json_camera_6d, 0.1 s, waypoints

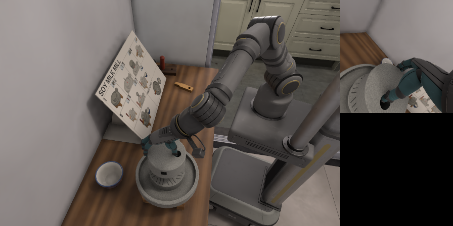R -26 115 635, -3 66 75, -99 -11 6, 69, tips 12 -1 105, 20 81 105, 5 81 105. Base. Camera 761, -1 -66 -75
{"arm": {"position": [-0.026, 0.115, 0.635], "rotation": [-0.120, 0.747, -0.654, -0.992, -0.108, 0.060], "gripper": 0.069, "thumb": [0.012, -0.001, 0.105], "index": [0.020, 0.081, 0.105], "middle": [0.005, 0.081, 0.105]}, "base": [0.000, 0.000, 0.000]}

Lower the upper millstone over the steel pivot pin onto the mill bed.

{"arm": {"position": [-0.029, 0.123, 0.634], "rotation": [-0.177, 0.740, -0.649, -0.984, -0.153, 0.094], "gripper": 0.054, "thumb": [0.014, 0.041, 0.099], "index": [0.018, 0.057, 0.105], "middle": [0.005, 0.058, 0.102]}, "base": [0.000, 0.000, 0.000]}
